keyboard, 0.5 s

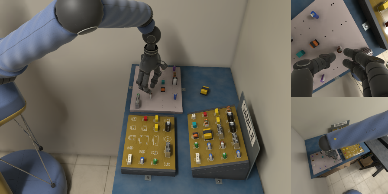R 22 863 1029, -2 100 -4, -65 -4 -75, 17, tips 0 -21 177, 15 19 178, -15 19 178. Base. Camera 928, 0 67 74, 100 0 0

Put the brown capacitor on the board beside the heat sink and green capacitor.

> f3
